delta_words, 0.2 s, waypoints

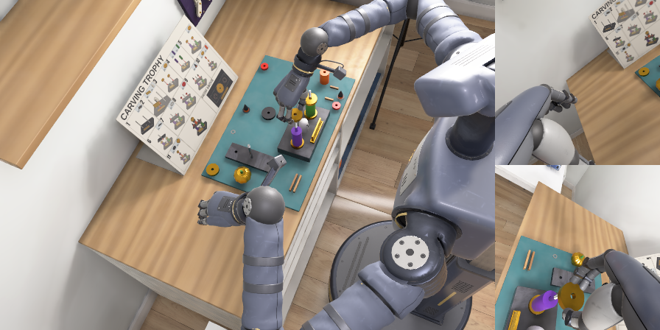R -13 1114 729, 0 100 1, -70 0 -71, 33, tips 15 22 124, 24 71 125, 6 70 125, -11 43 56, -22 42 51. L -160 952 361, 0 100 0, 91 0 -42, 96, tips 15 12 123, 21 -106 124, 4 -106 125, -13 -107 122, -28 -104 102. Base. Camera 2114, -12 88 45, 99 13 0

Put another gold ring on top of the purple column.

R right 1 down 3 near 8 tipaway 0 close 15t501511498i500494499m500495499r500500500l500500500 L away 1 B500500500
